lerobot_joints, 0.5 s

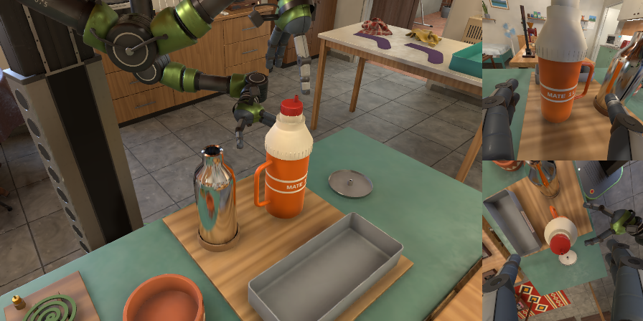R joints -41 51 75 -40 -108 -125, 600 147 1247, 0 0 -100, -84 54 0, 126, tips 0 -75 146, 12 74 147, -12 74 147. L joints 28 -8 95 81 -98 2, 516 199 1029, 84 -50 -19, -51 -86 0, 126, tips 0 75 145, 12 -74 147, -12 -74 147. Torso joints 764. Base. Camera 937 -454 1520, -49 64 -59, 80 60 -1
{"right_j1.pos": -41.1, "right_j2.pos": 51.0, "right_j3.pos": 75.1, "right_j4.pos": -40.5, "right_j5.pos": -108.0, "right_j6.pos": -125.3, "right_grip.pos": 100, "right_thumb_x.pos": 0.0, "right_thumb_y.pos": -74.9, "right_thumb_z.pos": 145.6, "right_index_x.pos": 11.5, "right_index_y.pos": 73.6, "right_index_z.pos": 146.7, "right_middle_x.pos": -11.5, "right_middle_y.pos": 73.6, "right_middle_z.pos": 146.7, "left_j1.pos": 27.7, "left_j2.pos": -8.5, "left_j3.pos": 95.0, "left_j4.pos": 81.1, "left_j5.pos": -98.4, "left_j6.pos": 2.3, "left_grip.pos": 100, "left_thumb_x.pos": 0.0, "left_thumb_y.pos": 75.2, "left_thumb_z.pos": 145.4, "left_index_x.pos": 11.5, "left_index_y.pos": -74.1, "left_index_z.pos": 146.5, "left_middle_x.pos": -11.5, "left_middle_y.pos": -74.1, "left_middle_z.pos": 146.5, "t1.pos": 763.9, "forward.pos": 0.0, "left.pos": 0.0, "turn_left.pos": 0.0}

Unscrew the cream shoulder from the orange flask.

{"right_j1.pos": -41.1, "right_j2.pos": 51.0, "right_j3.pos": 75.2, "right_j4.pos": -40.5, "right_j5.pos": -108.1, "right_j6.pos": -125.3, "right_grip.pos": 100, "right_thumb_x.pos": 0.0, "right_thumb_y.pos": -74.8, "right_thumb_z.pos": 145.6, "right_index_x.pos": 11.5, "right_index_y.pos": 73.6, "right_index_z.pos": 146.8, "right_middle_x.pos": -11.5, "right_middle_y.pos": 73.6, "right_middle_z.pos": 146.8, "left_j1.pos": 27.8, "left_j2.pos": -8.5, "left_j3.pos": 95.0, "left_j4.pos": 81.1, "left_j5.pos": -98.6, "left_j6.pos": 2.3, "left_grip.pos": 100, "left_thumb_x.pos": 0.0, "left_thumb_y.pos": 75.2, "left_thumb_z.pos": 145.4, "left_index_x.pos": 11.5, "left_index_y.pos": -74.1, "left_index_z.pos": 146.5, "left_middle_x.pos": -11.5, "left_middle_y.pos": -74.1, "left_middle_z.pos": 146.5, "t1.pos": 763.9, "forward.pos": 1.1, "left.pos": -0.5, "turn_left.pos": 0.0}
